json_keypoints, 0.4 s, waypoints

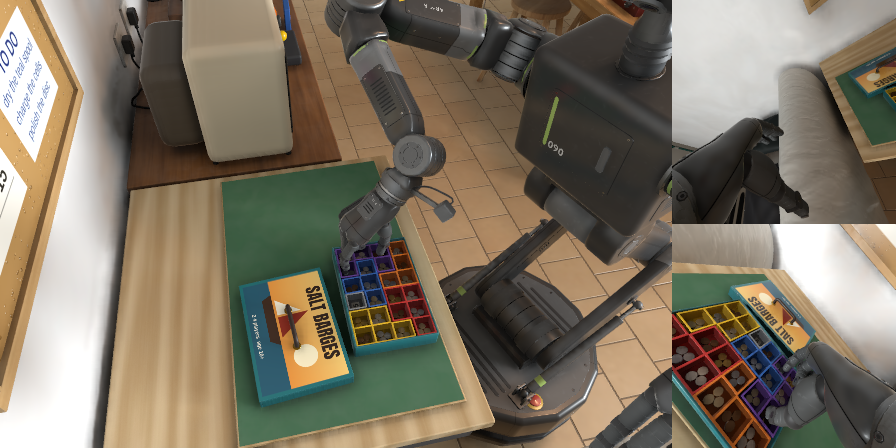R 471 -95 48, 0 -2 -100, 100 -1 0, 39, tips 15 10 125, 15 84 125, 7 44 72, -10 40 63, -22 40 56. L 437 357 282, 0 0 -100, -100 0 0, 96, tips 15 12 123, 21 -106 124, 4 -106 125, -13 -107 122, -28 -104 102. Base. Camera 779 348 765, -32 -57 -76, -87 49 0
{"right": {"points": [470.9, -92.0, 168.1, 441.5, -94.7, 48.1, 500.5, -95.3, 48.1], "thumb": [15.2, 9.8, 124.5], "index": [14.7, 83.7, 125.5], "middle": [6.7, 43.8, 72.4], "ring": [-9.9, 40.4, 63.4], "little": [-22.1, 40.4, 55.8]}, "left": {"points": [437.1, 357.0, 401.7, 379.1, 357.3, 281.7, 495.1, 357.3, 281.7], "thumb": [15.1, 12.0, 123.1], "index": [21.1, -105.7, 124.2], "middle": [4.0, -106.2, 125.3], "ring": [-12.5, -106.9, 121.5], "little": [-28.1, -104.4, 102.2]}, "base": [0.0, 0.0, 0.000]}

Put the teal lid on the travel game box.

{"right": {"points": [533.5, -81.0, 218.2, 479.9, -79.5, 102.1, 567.5, -85.8, 95.1], "thumb": [15.2, -9.8, 123.6], "index": [15.6, 103.3, 124.7], "middle": [6.7, 43.9, 73.0], "ring": [-9.9, 40.3, 64.8], "little": [-21.2, 40.4, 58.1]}, "left": {"points": [436.6, 356.9, 402.0, 378.6, 357.2, 282.0, 494.6, 357.2, 282.0]}, "base": [-0.1, -0.2, 0.000]}
